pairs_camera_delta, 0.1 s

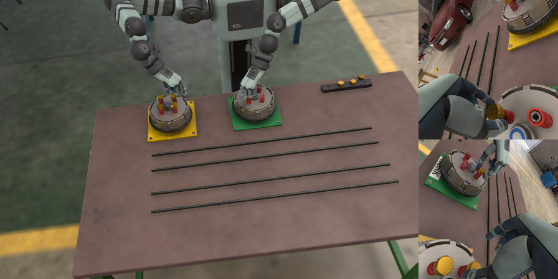R -121 -171 1302, 9 62 78, 91 27 -32, 35, tips 12 6 105, 12 72 106, 5 36 62, -9 34 55. L 145 -163 1319, 9 62 78, 66 -63 42, 13, tips 12 -21 105, 13 -58 106, 6 -36 62, -8 -34 55. Base. Camera 1052, -9 -62 -78

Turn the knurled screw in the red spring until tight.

R: position x=+0 y=+0 z=+0 rotation rx=+0.0 ry=+0.0 rz=+0.0 grip=+1 thumb thumb_x=+0 thumb_y=+0 thumb_z=+0 index index_x=+0 index_y=+0 index_z=+0 middle middle_x=+0 middle_y=+0 middle_z=-1 ring ring_x=+0 ring_y=+0 ring_z=-1 | L: position x=+0 y=+0 z=+0 grip=-5 thumb thumb_x=+0 thumb_y=-3 thumb_z=+0 index index_x=-1 index_y=+3 index_z=+0 middle middle_x=+0 middle_y=+0 middle_z=+0 ring ring_x=+0 ring_y=+0 ring_z=+0 | base forward=+0 left=+0 turn_left=+0.0
